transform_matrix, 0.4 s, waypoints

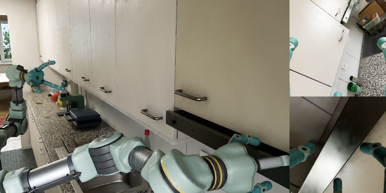R 619 -601 1495, 99 0 -10, 10 0 99, 88, tips 0 -52 147, 45 26 147, -45 26 147. L 336 322 1549, 57 -82 -7, -76 -50 -41, 142, tips 0 82 147, 71 -41 147, -71 -41 147. Camera 154 -924 1747, 46 86 -22, 88 -47 0
right matrix: 0.004 0.104 0.995 0.619 1.000 0.003 -0.004 -0.601 -0.004 0.995 -0.104 1.495; gripper: 0.088; thumb: 0.000 -0.052 0.147; index: 0.045 0.026 0.147; middle: -0.045 0.026 0.147
left matrix: -0.300 -0.764 0.570 0.336 -0.287 -0.498 -0.818 0.322 0.909 -0.410 -0.070 1.549; gripper: 0.142; thumb: 0.000 0.082 0.147; index: 0.071 -0.041 0.147; middle: -0.071 -0.041 0.147

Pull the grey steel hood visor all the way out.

right matrix: 0.004 0.105 0.995 0.619 1.000 0.003 -0.004 -0.601 -0.003 0.995 -0.105 1.495; gripper: 0.060; thumb: 0.000 -0.036 0.147; index: 0.032 0.018 0.147; middle: -0.032 0.018 0.147
left matrix: -0.165 -0.799 0.578 0.352 -0.255 -0.532 -0.807 0.256 0.953 -0.281 -0.116 1.550; gripper: 0.119; thumb: 0.000 0.067 0.147; index: 0.057 -0.033 0.147; middle: -0.056 -0.033 0.147
